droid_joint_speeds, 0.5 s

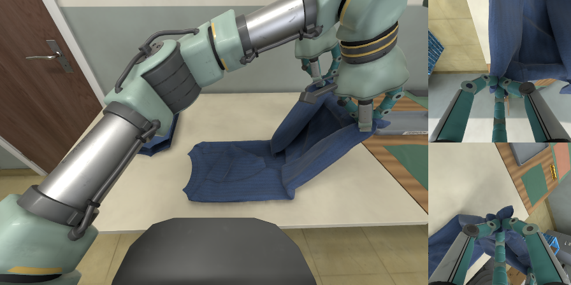R joints 132 20 -130 72 -120 129 -43, 561 -305 1083, 0 -54 -84, -86 -42 27, 5, tips 0 -7 146, 9 7 146, -10 7 146. L joints 105 -18 -65 73 -115 96 96, 376 -309 1083, 0 -54 -84, 87 42 -27, 3, tips 0 5 147, 10 -6 147, -10 -6 147. Torso joints 248. Base. Head 0 45. Camera 108 -2 1286, 70 0 -71, 0 -100 0

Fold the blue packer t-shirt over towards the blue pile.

[0.06, -0.08, -0.18, -0.02, -0.09, 0.03, -0.10, 0.81, 0.000, 0.000, 0.000, 0.000, 0.000, 0.000, 0.000, 0.000, 0.000, -0.10, -0.02, 0.13, 0.04, -0.11, -0.14, 0.10, 0.79, 0.000, 0.000, 0.000, 0.000, 0.000, 0.000, 0.000, 0.000, 0.000, -0.002, 0.000, 0.000, 0.000, 0.00, 0.00]
